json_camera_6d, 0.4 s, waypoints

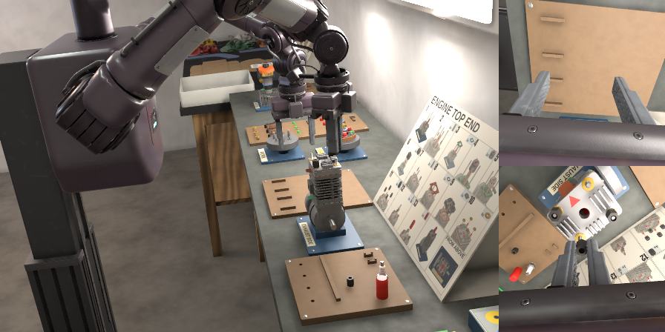R 179 -43 1175, 11 92 37, 50 -37 78, 11. L 122 -63 1456, 11 92 37, 99 -13 4, 69. Base. Camera 630, -11 -92 -38
{"right": {"position": [0.179, -0.043, 1.175], "rotation": [-0.861, -0.103, 0.499, 0.498, -0.374, 0.783], "gripper": 0.011}, "left": {"position": [0.122, -0.063, 1.456], "rotation": [-0.089, -0.365, 0.927, 0.990, -0.133, 0.043], "gripper": 0.069}, "base": [0.000, 0.000, 0.000]}

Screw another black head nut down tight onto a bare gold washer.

{"right": {"position": [0.179, -0.042, 1.173], "rotation": [-0.860, -0.104, 0.500, 0.499, -0.373, 0.782], "gripper": 0.001}, "left": {"position": [0.122, -0.063, 1.456], "rotation": [-0.088, -0.366, 0.926, 0.990, -0.132, 0.041], "gripper": 0.069}, "base": [0.000, 0.000, 0.000]}
